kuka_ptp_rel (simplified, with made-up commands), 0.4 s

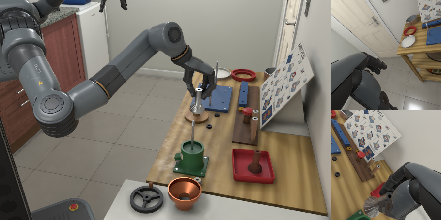R joints -1 63 10 120 48 -79 35, 528 -448 259, 1 0 -100, 97 -24 1, 12, tips 17 32 123, 24 58 125, 6 62 125, -13 54 121. L joints 25 64 1 129 60 -98 40, 526 302 375, 0 0 -100, -100 0 0, 96, tips 17 13 122, 29 -106 123, 6 -107 125, -18 -107 121. Torso joints 754. Camera 27 -1182 705, 40 77 -50, 88 -47 -1

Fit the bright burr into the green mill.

R: PTP_REL {A1 -7.68, A2 -2.11, A3 7.64, A4 2.54, A5 0.00, A6 -0.18, A7 -1.81}
R: GRIP(0.0)
L: PTP_REL {A1 0.10, A2 -0.02, A3 -0.18, A4 -0.19, A5 -0.06, A6 0.09, A7 -0.06}
